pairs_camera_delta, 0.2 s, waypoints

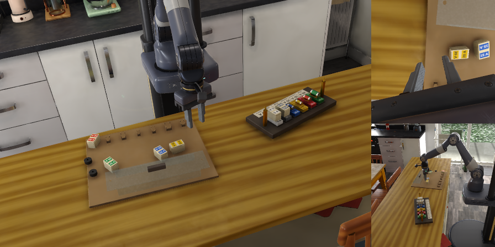R 32 -8 1229, 9 81 58, -81 40 -43, 36. Base. Camera 823, -9 -81 -58

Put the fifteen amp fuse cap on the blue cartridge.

position x=-48 y=+21 z=-7 rotation rx=-0.1 ry=-0.1 rz=+0.2 | base forward=+0 left=+0 turn_left=+0.0
